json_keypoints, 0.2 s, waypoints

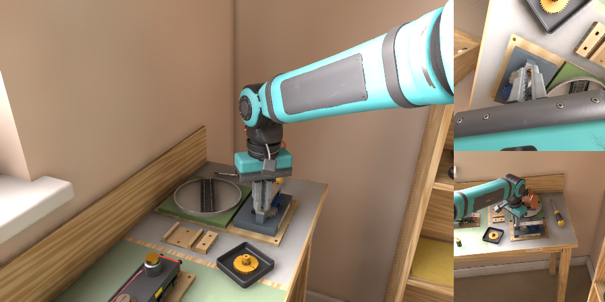R 509 -407 74, 0 1 -100, 81 59 0, 8. Camera 338 214 494, 34 -84 -42, -93 -37 -1
{"arm": {"points": [508.8, -407.4, 193.9, 497.6, -414.9, 73.8, 520.2, -398.2, 73.9]}}

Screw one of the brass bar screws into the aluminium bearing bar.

{"arm": {"points": [509.7, -406.2, 194.5, 499.7, -406.5, 74.5, 519.7, -406.2, 74.5]}}
